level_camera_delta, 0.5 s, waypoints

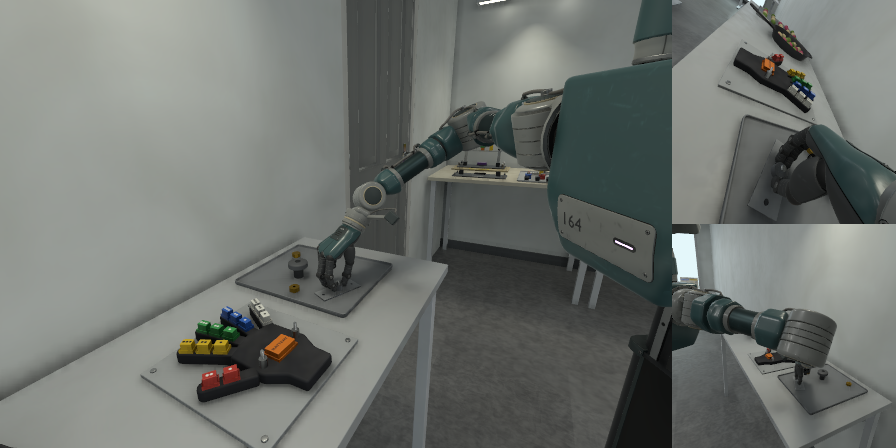R -8 383 703, -3 100 -2, -82 -4 -58, 18, tips 15 30 125, 24 64 125, 6 63 125, -10 40 66, -21 39 59. Base. Camera 407, -1 31 95, 100 3 0

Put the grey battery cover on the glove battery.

R499484499500500500482t502519494i499491498m499493498r500500497l500500497 B500500500
